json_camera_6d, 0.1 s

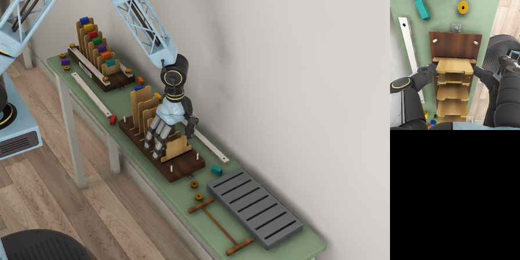R -65 32 1809, -1 77 63, -82 36 -45, 76, tips 0 -51 176, 30 100 175, 0 48 178, -30 95 176. Base. Camera 1284, 0 -77 -63
{"arm": {"position": [-0.065, 0.032, 1.809], "rotation": [0.573, 0.524, -0.630, -0.819, 0.356, -0.449], "gripper": 0.076, "thumb": [0.000, -0.051, 0.176], "index": [0.030, 0.100, 0.175], "middle": [0.000, 0.048, 0.178], "ring": [-0.030, 0.095, 0.176]}, "base": [0.000, 0.000, 0.000]}

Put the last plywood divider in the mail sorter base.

{"arm": {"position": [-0.064, 0.035, 1.813], "rotation": [0.573, 0.522, -0.631, -0.819, 0.351, -0.453], "gripper": 0.061, "thumb": [0.000, -0.030, 0.172], "index": [0.030, 0.099, 0.175], "middle": [0.000, 0.015, 0.171], "ring": [-0.030, 0.094, 0.177]}, "base": [0.000, 0.000, 0.000]}
